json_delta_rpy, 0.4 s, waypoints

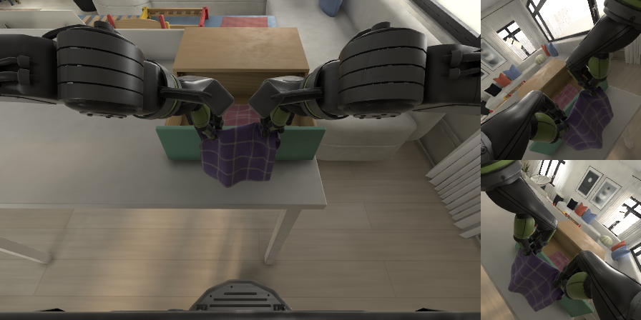R 382 -49 1074, 6 14 -99, 93 35 11, 0, tips 12 53 120, 21 42 122, 0 56 126, -11 42 119, -28 49 110. L 383 50 1074, 6 -13 -99, -94 33 -10, 0, tips 16 -39 125, 22 -54 126, 4 -51 127, -13 -47 121, -28 -49 109. Base. Head 0 54. Camera 96 1 1376, 59 0 -81, 0 -100 0

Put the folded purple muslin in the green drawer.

{"right": {"position": {"x": 145.5, "y": -21.3, "z": -51.2}, "thumb": {"thumb_x": 8.6, "thumb_y": 31.2, "thumb_z": -21.8}, "index": {"index_x": -2.9, "index_y": -18.2, "index_z": -11.1}, "middle": {"middle_x": 4.7, "middle_y": -15.7, "middle_z": -7.8}, "ring": {"ring_x": 0.0, "ring_y": -0.2, "ring_z": -0.1}, "little": {"little_x": 0.0, "little_y": -0.1, "little_z": 0.0}}, "left": {"position": {"x": 145.3, "y": -21.0, "z": -51.1}, "thumb": {"thumb_x": 5.0, "thumb_y": -45.7, "thumb_z": -27.9}, "index": {"index_x": -3.2, "index_y": 27.4, "index_z": -14.6}, "middle": {"middle_x": 1.5, "middle_y": 16.0, "middle_z": -9.1}, "ring": {"ring_x": 0.0, "ring_y": 0.1, "ring_z": 0.0}, "little": {"little_x": 0.1, "little_y": 0.0, "little_z": 0.0}}, "base": {"forward": 0.0, "left": -0.2, "turn_left": 0.0}}
